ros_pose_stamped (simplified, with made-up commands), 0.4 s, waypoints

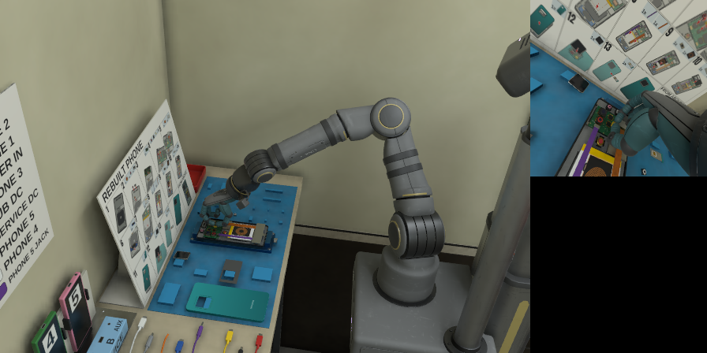R 535 -57 35, 1 12 -99, 98 -20 -2, 0, tips 15 30 90, 16 46 92, 5 37 58. Base. Camera 265 979 928, 12 -81 -57, -99 -16 3
pose: {position: {x: 0.5348, y: -0.0569, z: 0.0351}, orientation: {x: -0.774, y: -0.630, z: -0.042, w: 0.045}}
gripper: {position: 0.0000}
thumb: {thumb_x: 0.0149, thumb_y: 0.0304, thumb_z: 0.0902}
index: {index_x: 0.0163, index_y: 0.0457, index_z: 0.0917}
middle: {middle_x: 0.0053, middle_y: 0.0367, middle_z: 0.0576}
base: {forward: 0.0000, left: 0.0000, turn_left: 0.000}

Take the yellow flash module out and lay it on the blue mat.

pose: {position: {x: 0.5115, y: -0.1369, z: 0.0357}, orientation: {x: -0.746, y: -0.663, z: -0.041, w: 0.046}}
thumb: {thumb_x: 0.0156, thumb_y: 0.0344, thumb_z: 0.0881}
index: {index_x: 0.0167, index_y: 0.0419, index_z: 0.0896}
middle: {middle_x: 0.0053, middle_y: 0.0377, middle_z: 0.0540}
